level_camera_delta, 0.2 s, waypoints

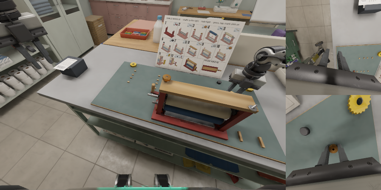R 461 402 350, 1 100 0, 86 0 -52, 27. L -331 191 302, 0 100 0, 57 0 82, 26. Base. Head 0 50. Camera 1310, 0 77 64, 100 0 0

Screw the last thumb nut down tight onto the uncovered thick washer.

R500500500500500500474 L500500500 B500500500
